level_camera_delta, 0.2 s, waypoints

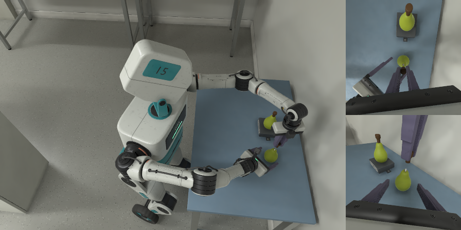R 449 1228 601, 68 56 48, 58 0 -81, 98. L 481 1130 623, 0 100 0, 100 0 9, 19. Base. Camera 1294, -2 81 58, 100 3 0

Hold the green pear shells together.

R505509504 L500500500500500500481 B500500500
